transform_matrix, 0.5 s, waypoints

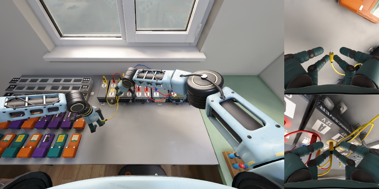R 581 129 86, 38 35 -86, -67 74 1, 33, tips 19 -24 109, 19 25 109, -19 8 130, -19 -10 130. L 370 239 57, 4 -10 -99, 93 35 0, 32, tips 19 24 109, 19 -24 109, -19 -12 133, -19 12 133. Base. Head 0 53. Camera 125 2 636, 60 0 -80, 0 -100 0
right matrix: -0.642 -0.668 0.376 0.581 -0.572 0.744 0.346 0.129 -0.511 0.007 -0.859 0.086; gripper: 0.033; thumb: 0.019 -0.024 0.109; index: 0.019 0.025 0.109; middle: -0.019 0.008 0.130; ring: -0.019 -0.010 0.130
left matrix: -0.353 0.935 0.041 0.370 0.929 0.355 -0.102 0.239 -0.110 0.002 -0.994 0.057; gripper: 0.032; thumb: 0.019 0.024 0.109; index: 0.019 -0.024 0.109; middle: -0.019 -0.012 0.133; ring: -0.019 0.012 0.133
base: 0.000 0.000 0.000
head: 0.001 0.925

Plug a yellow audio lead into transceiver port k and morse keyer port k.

right matrix: -0.649 -0.667 0.366 0.581 -0.576 0.745 0.337 0.129 -0.497 0.008 -0.868 0.070; gripper: 0.032; index: 0.019 0.024 0.109; middle: -0.019 -0.008 0.123; ring: -0.019 0.006 0.123
left matrix: -0.353 0.935 0.040 0.371 0.929 0.355 -0.102 0.239 -0.109 0.001 -0.994 0.057; middle: -0.019 0.000 0.128; ring: -0.019 0.000 0.128
